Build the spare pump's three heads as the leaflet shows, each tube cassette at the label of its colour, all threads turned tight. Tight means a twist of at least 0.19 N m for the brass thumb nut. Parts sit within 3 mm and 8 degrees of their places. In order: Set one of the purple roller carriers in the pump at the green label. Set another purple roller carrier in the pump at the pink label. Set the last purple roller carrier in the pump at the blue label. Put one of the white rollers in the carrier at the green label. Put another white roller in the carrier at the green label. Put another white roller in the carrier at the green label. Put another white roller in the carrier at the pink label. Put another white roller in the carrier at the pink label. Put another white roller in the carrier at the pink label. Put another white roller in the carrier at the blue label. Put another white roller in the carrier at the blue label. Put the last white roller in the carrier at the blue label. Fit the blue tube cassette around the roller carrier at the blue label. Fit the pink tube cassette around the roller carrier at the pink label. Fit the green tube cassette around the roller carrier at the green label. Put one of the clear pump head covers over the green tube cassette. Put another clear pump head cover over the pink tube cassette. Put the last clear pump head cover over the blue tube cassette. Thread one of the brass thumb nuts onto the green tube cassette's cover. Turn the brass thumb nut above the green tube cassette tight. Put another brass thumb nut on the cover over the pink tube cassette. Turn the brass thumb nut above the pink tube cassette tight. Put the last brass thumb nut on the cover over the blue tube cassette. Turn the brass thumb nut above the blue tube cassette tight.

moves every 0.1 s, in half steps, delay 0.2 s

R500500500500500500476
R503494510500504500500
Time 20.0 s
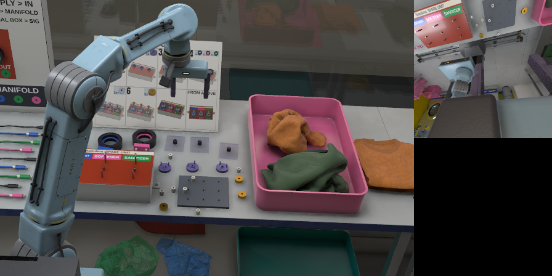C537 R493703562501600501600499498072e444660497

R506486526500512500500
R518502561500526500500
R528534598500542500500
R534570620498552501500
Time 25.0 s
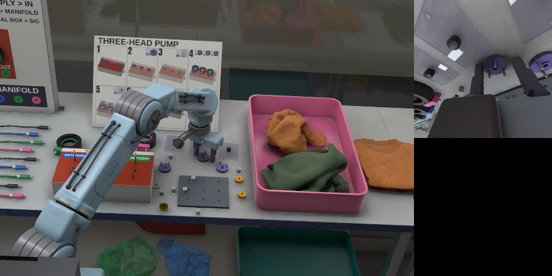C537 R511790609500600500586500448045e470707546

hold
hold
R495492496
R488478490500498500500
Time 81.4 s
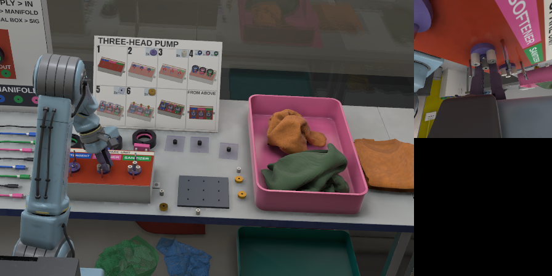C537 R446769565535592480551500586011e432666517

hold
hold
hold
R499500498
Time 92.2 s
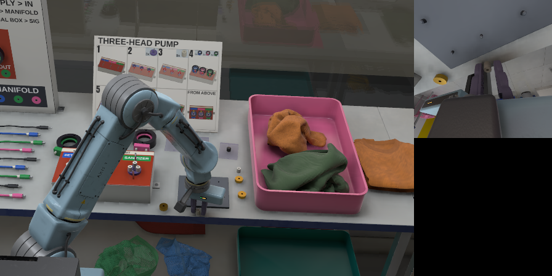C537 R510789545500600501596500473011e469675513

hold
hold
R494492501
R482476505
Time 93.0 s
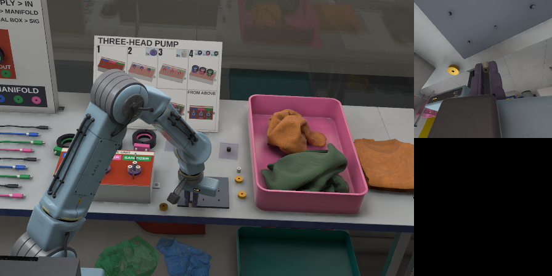C537 R500777549501600501596500472011e458668509

R373416538498500501500
R370454540
R372486539
R373498538
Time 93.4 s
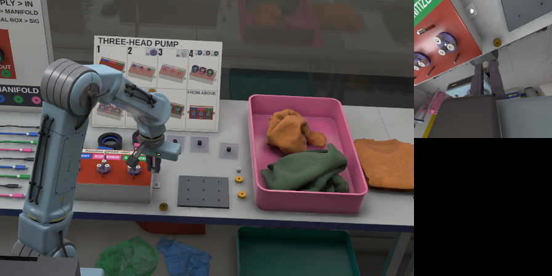C537 R471758557501600501596499472011e438659500

R372500539
R373500538
R370506540
R375518537
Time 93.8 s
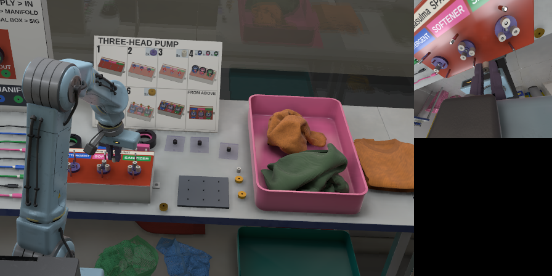C537 R443758565501600501596500472011e430659501

R397524530
R436522519
R465516511
hold
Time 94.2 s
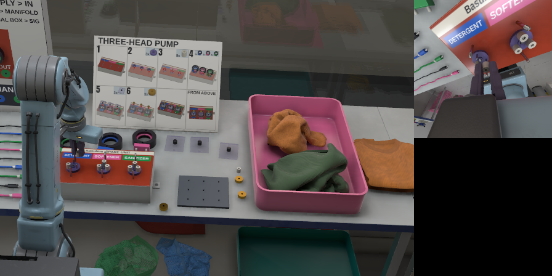C537 R421762572500600501596500473011e424661508

hold
hold
hold
R500506500
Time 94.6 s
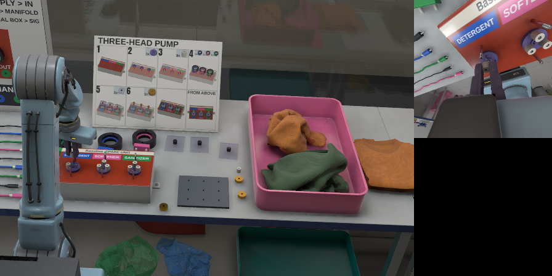C537 R420763572500600501596500472011e424661509

R503514501
R503522501
R502526499
R500522500502500499500
R499518498
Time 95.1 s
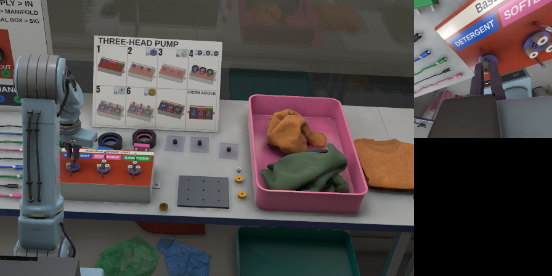C537 R420767572500600501596500472011e424662512

hold
R500502500
hold
hold
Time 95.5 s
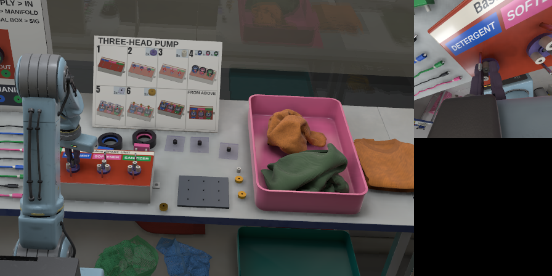C537 R420770572500600501596500472011e424663513

R500502500500500500510
R500502500500500500505
hold
hold
R500498500
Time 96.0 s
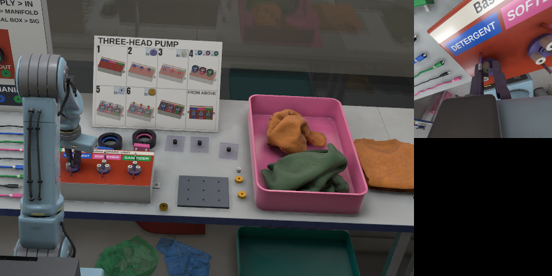C537 R420770572500600501596500472016e424663513

R498496501
R498486501
R500470500
R521448502498492501500
R554424508494480501500
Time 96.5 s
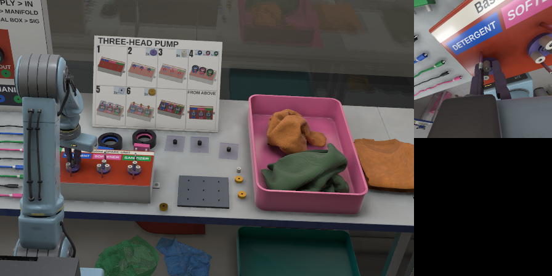C537 R420768572500600501596500472016e424662511

R588432514490466503503
R616464517487456502500
R635490518487450500500
R638500519486448498500
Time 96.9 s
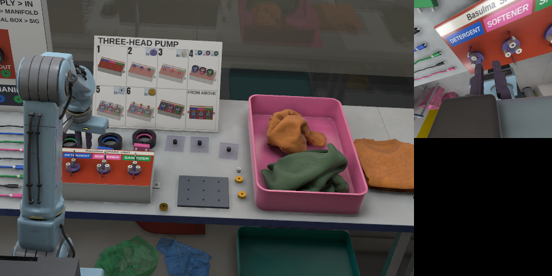C537 R434754574500600496600500491019e430661508

R640500518486448498500
R638500519487448496500
R641500520487446493500
R641502520487446493500
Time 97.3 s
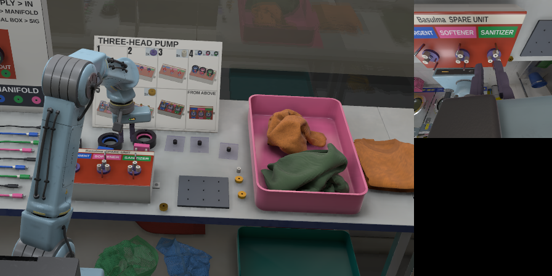C537 R465753578504599486595500530019e442667517

R638514519489448492500
R639532521491448491500
R640558523490448489500
R640588523492448488500
